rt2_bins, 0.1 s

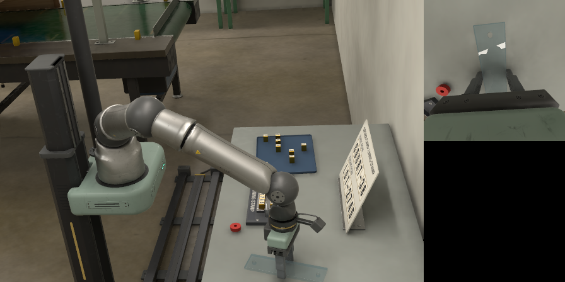R 546 -387 14, 0 1 -100, -28 -96 0, 53. Base. Camera 596 -1552 977, -15 87 -46, 99 12 -9

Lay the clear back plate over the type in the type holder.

0 128 128 131 128 128 128 155 128 128 128
